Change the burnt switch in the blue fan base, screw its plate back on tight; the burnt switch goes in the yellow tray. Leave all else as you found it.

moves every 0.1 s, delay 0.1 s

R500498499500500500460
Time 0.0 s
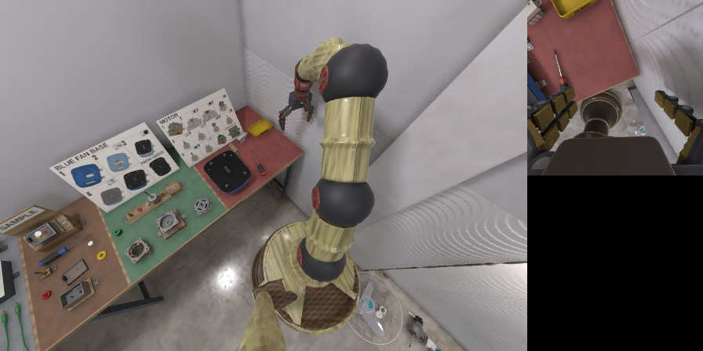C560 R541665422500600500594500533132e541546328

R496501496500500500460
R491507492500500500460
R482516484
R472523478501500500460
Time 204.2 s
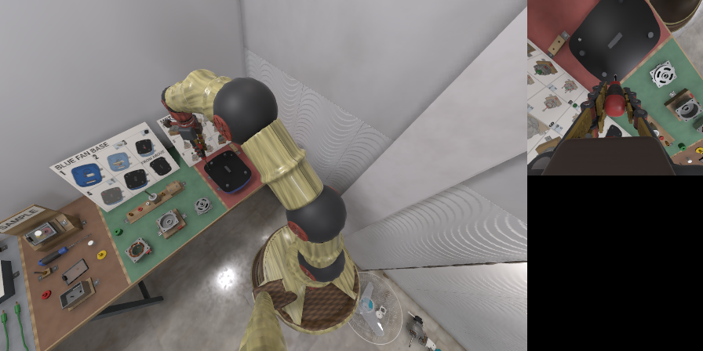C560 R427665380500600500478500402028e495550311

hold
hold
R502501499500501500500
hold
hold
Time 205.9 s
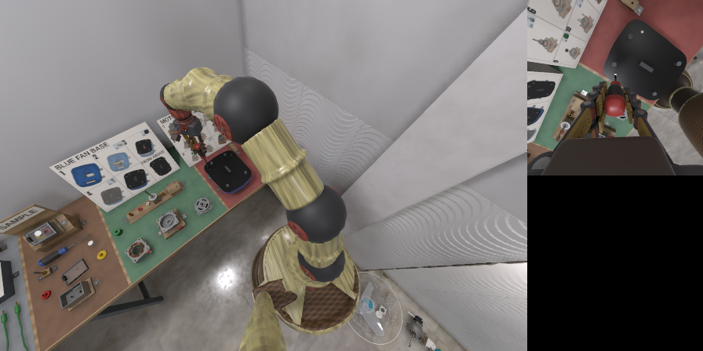C560 R427663380500600500600500497028e495550311

R500498498500437500500
R501498498501437500500
R501498498501437500500
R502498498500436500500
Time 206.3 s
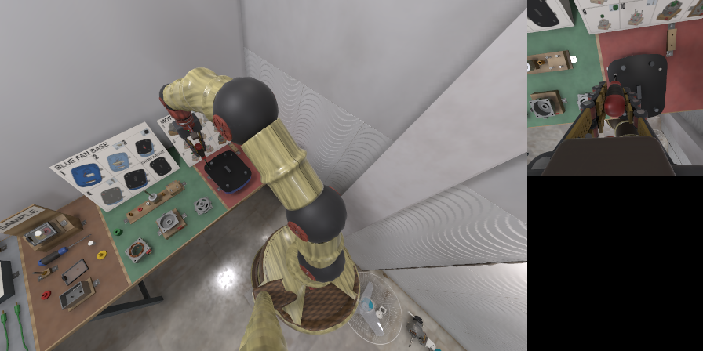C560 R427663379500600500565500576028e495550310

R502498498500436500500
R502498499500437500500
R502498498500437500500
R502498498500437500500
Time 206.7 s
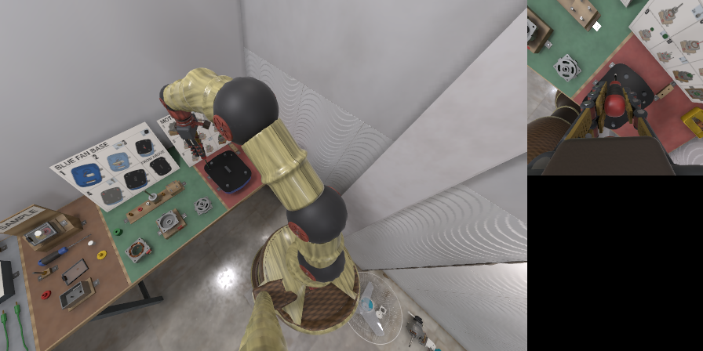C560 R427663379500600500481500598028e495550310

R502498498500437500500
R502498499501437500500
R503498500501437500500
R503499500500441500500
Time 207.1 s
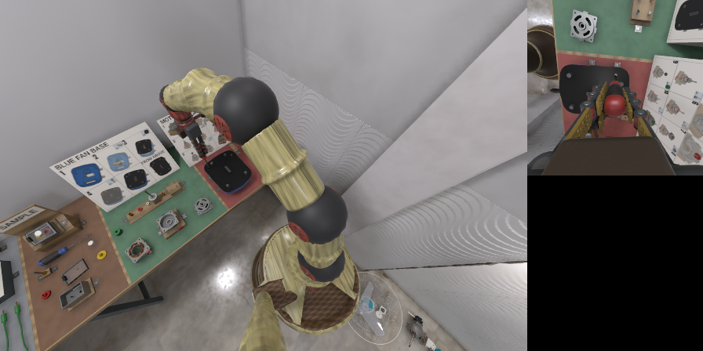C560 R427663379501600500411500546028e495549310

R502503499500461500500
R501507499500488501500
R501506499500519501500
R501503498500542500500
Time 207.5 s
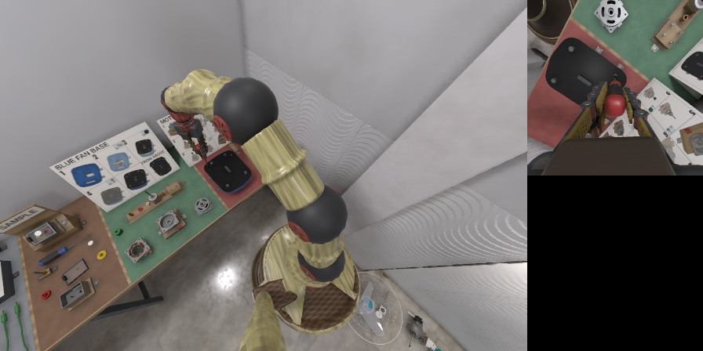C560 R427665379500600500402500518028e495550311

R501503498500553500500
R500502499499555500500
R501502499499556501500
R501502499499556501500
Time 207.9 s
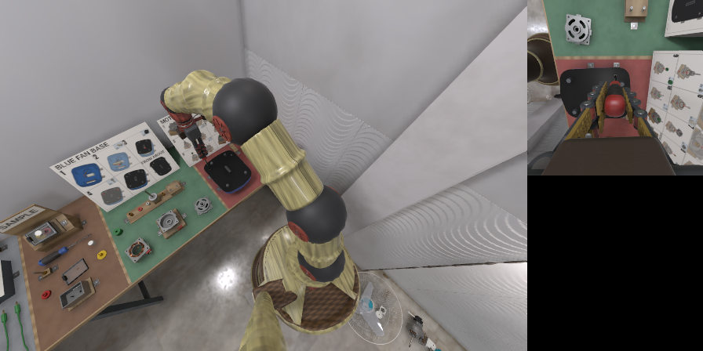C560 R427665379501600500438500579028e494550311

R501502499500556501500
R500502499500552500500
R501502499499534500500
R501502499499514501500
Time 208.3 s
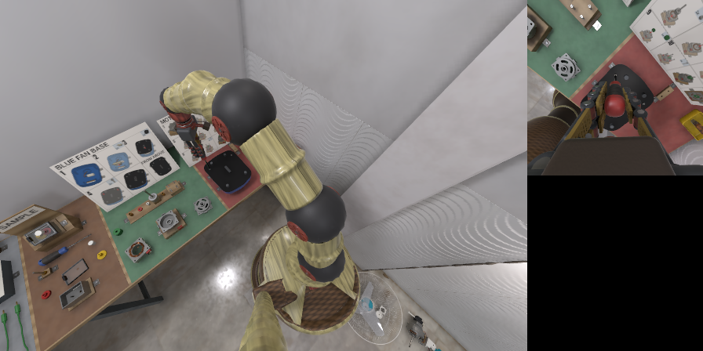C560 R426665379501600501508499600028e494551311

hold
R502501498500501501500
hold
Re494499506
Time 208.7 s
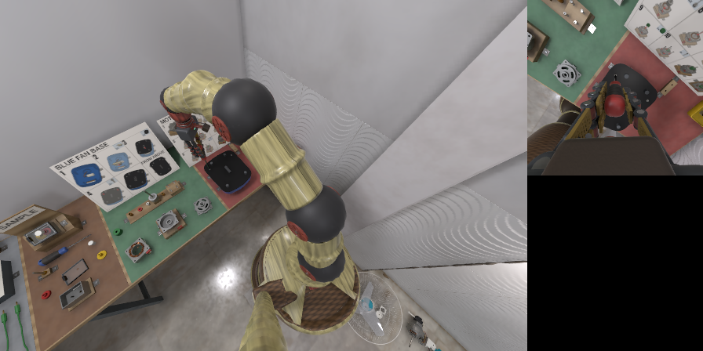C560 R426665379500600500513499599028e494551311

hold
hold
hold
R502501499500515501500
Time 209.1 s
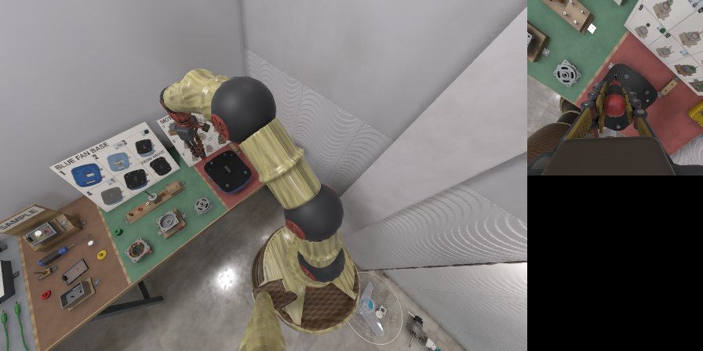C560 R427665379501600500513500599028e494550311

R501501499500529501500
R501501499500536501500
R501501499500535501500
R502501499499523501500
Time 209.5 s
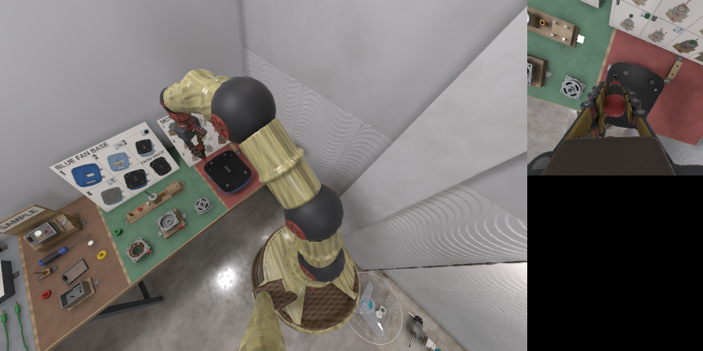C560 R426665379501600501554499584028e494550311

hold
hold
R501501498500501500500
hold
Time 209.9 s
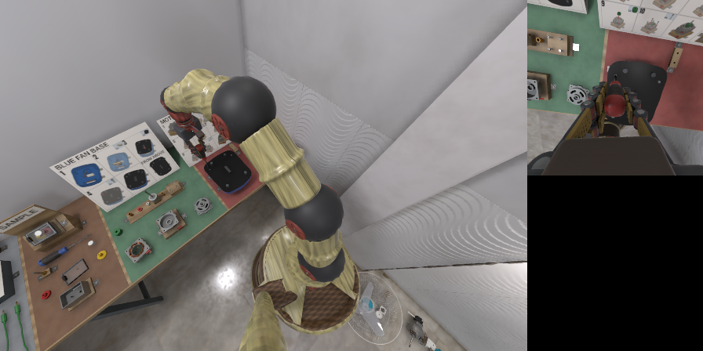C560 R426665380500600500561500579028e494550311

hold
R502501499499514501500
R502501500499529501500
R502502499500537501500
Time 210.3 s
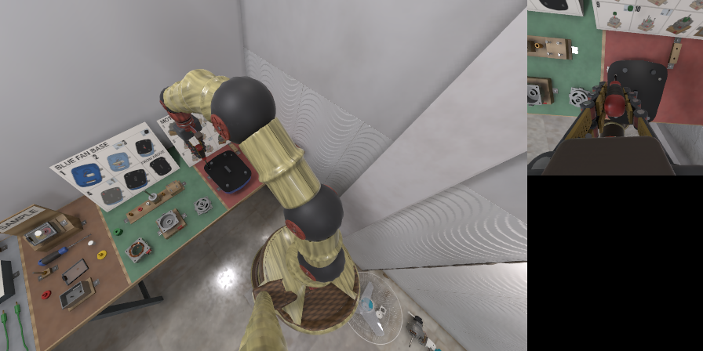C560 R426665380501600500570499571028e494550311

R502502499500536501500
R502502499500524501500
hold
hold
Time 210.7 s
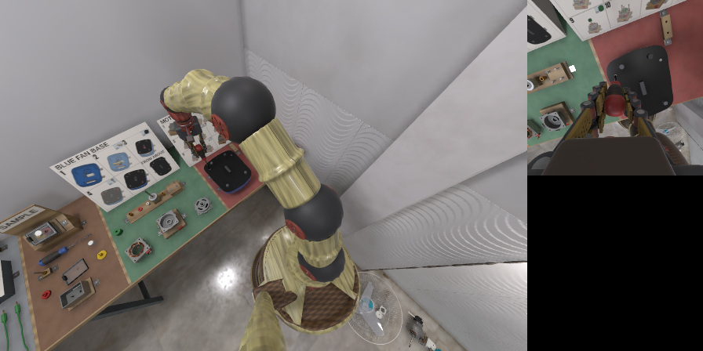C560 R426665380501600500591499541028e494550312

hold
R502501498500500501500
R502499498500496501500
R502495499500494501500
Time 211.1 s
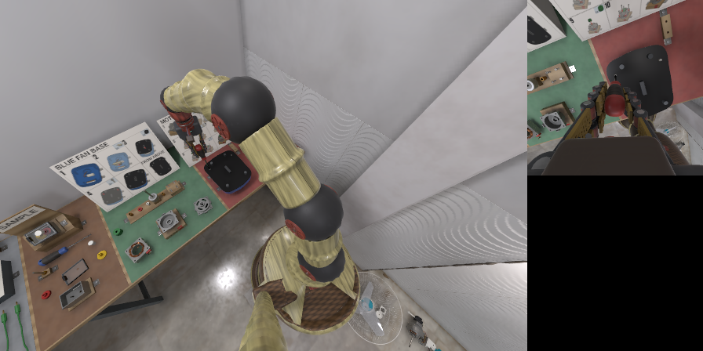C560 R427665380500600500590499543028e494550311

R501490499500493500500
R501483499500495500500
R504481500
R512482507
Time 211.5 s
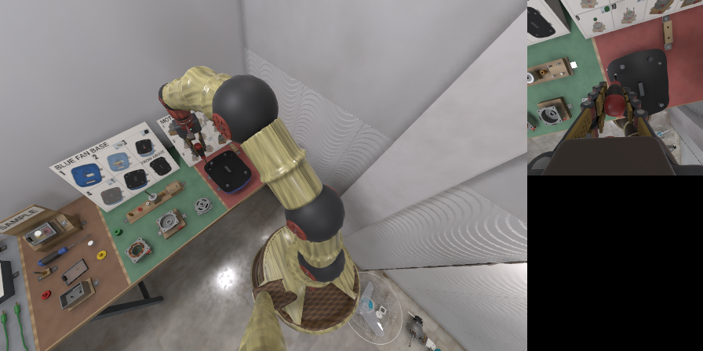C560 R427661379500600500587499549028e495549310

R523486517499501500500
R536492529499502500500
R546497537500503500500
R551499539501503500500
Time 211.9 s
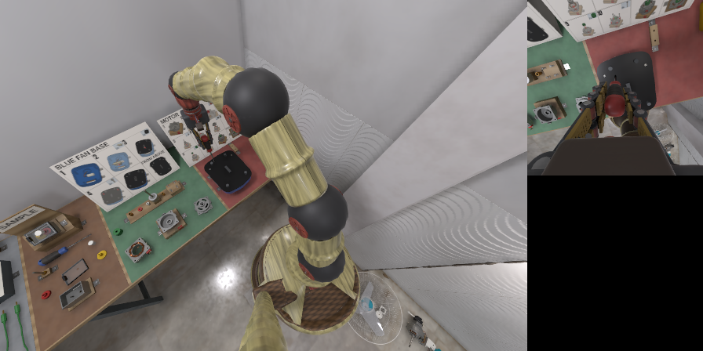C560 R437657388500600499588500548028e500547313

R553499537503503501500
R555502529508503503500
R557506519513503505500e531483489
R556516507519503508500e532480477
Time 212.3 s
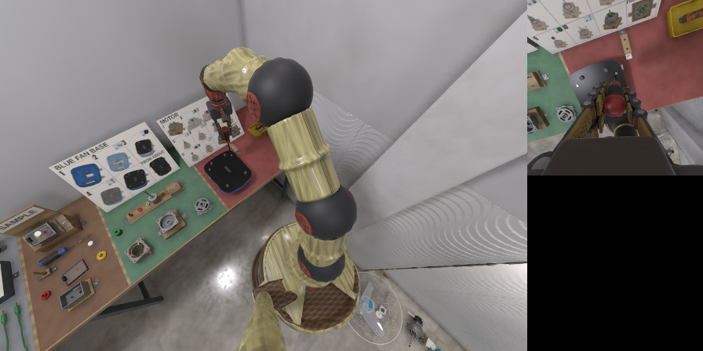C560 R458659402496600506590501544028e509546315

R553526500522502509500e530485475
R549538498521502509500e524495484
R544542501519502508500
R538540506514502506500
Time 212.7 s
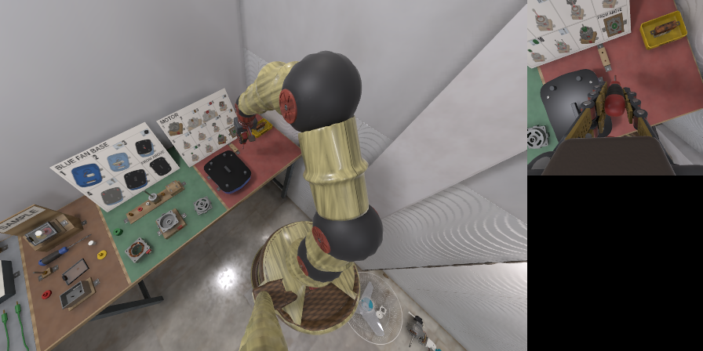C560 R480673405483592537591501541028e523540307

R533534509510502504500
R525528506
R516527498501501499500
R510524488497500497500
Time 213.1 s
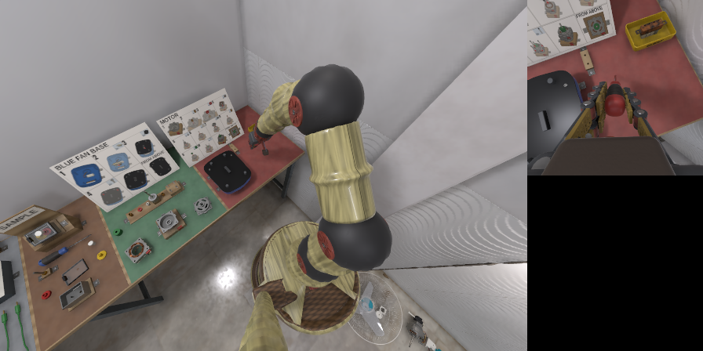C560 R491687406481588544592500539028e525546310

R509522481492500496500
R511524475488500495500
R512528475485500495500
R509528479485500495500
